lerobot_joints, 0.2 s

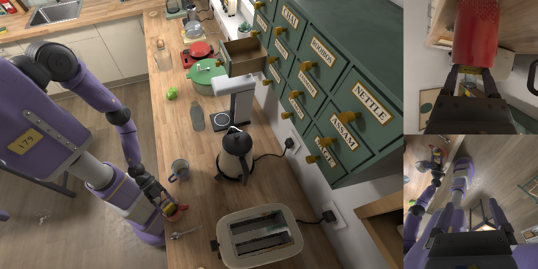R joints 104 53 -67 118 -65 115 -109, 265 -164 573, 0 0 -100, 0 -100 0, 68. L joints 11 15 -65 55 -77 -30 -60, 329 58 109, 83 -20 -53, 24 97 0, 45. Torso joints 727. Camera 609 22 886, -36 41 -84, 84 54 -10
{"right_j1.pos": 103.6, "right_j2.pos": 53.5, "right_j3.pos": -66.8, "right_j4.pos": 117.6, "right_j5.pos": -65.2, "right_j6.pos": 115.4, "right_j7.pos": -108.6, "right_grip.pos": 100, "left_j1.pos": 10.7, "left_j2.pos": 15.1, "left_j3.pos": -64.7, "left_j4.pos": 55.0, "left_j5.pos": -76.6, "left_j6.pos": -30.1, "left_j7.pos": -59.6, "left_grip.pos": 66, "t1.pos": 727.4}

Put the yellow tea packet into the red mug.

{"right_j1.pos": 103.6, "right_j2.pos": 53.5, "right_j3.pos": -66.8, "right_j4.pos": 117.6, "right_j5.pos": -65.2, "right_j6.pos": 115.3, "right_j7.pos": -108.6, "right_grip.pos": 100, "left_j1.pos": 10.7, "left_j2.pos": 15.2, "left_j3.pos": -64.6, "left_j4.pos": 55.2, "left_j5.pos": -76.3, "left_j6.pos": -30.1, "left_j7.pos": -59.9, "left_grip.pos": 63, "t1.pos": 727.4}
